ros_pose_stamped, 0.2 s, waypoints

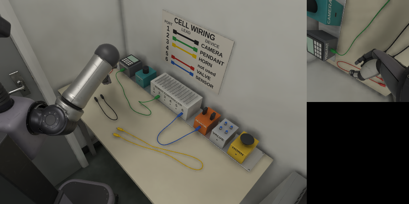R 594 -129 128, 93 33 -17, -12 -18 -98, 11, tips 13 22 104, 13 57 105, 6 36 62, -8 34 56. Base. Camera -322 -556 905, 68 11 -72, 16 -99 -1
pose: {position: {x: 0.5939, y: -0.1293, z: 0.1279}, orientation: {x: -0.652, y: 0.401, z: -0.406, w: 0.500}}
gripper: {position: 0.0112}
thumb: {thumb_x: 0.0126, thumb_y: 0.0225, thumb_z: 0.1042}
index: {index_x: 0.0126, index_y: 0.0566, index_z: 0.1052}
middle: {middle_x: 0.0056, middle_y: 0.0361, middle_z: 0.0621}
ring: {ring_x: -0.0083, ring_y: 0.0339, ring_z: 0.0555}
base: {forward: 0.0000, left: 0.0000, turn_left: 0.000}

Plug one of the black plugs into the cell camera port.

pose: {position: {x: 0.5611, y: -0.1143, z: 0.0979}, orientation: {x: -0.797, y: 0.140, z: -0.416, w: 0.414}}
gripper: {position: 0.0107}
thumb: {thumb_x: 0.0119, thumb_y: 0.0231, thumb_z: 0.1042}
index: {index_x: 0.0120, index_y: 0.0563, index_z: 0.1049}
middle: {middle_x: 0.0056, middle_y: 0.0362, middle_z: 0.0622}
ring: {ring_x: -0.0083, ring_y: 0.0338, ring_z: 0.0550}
base: {forward: 0.0002, left: -0.0001, turn_left: 0.000}
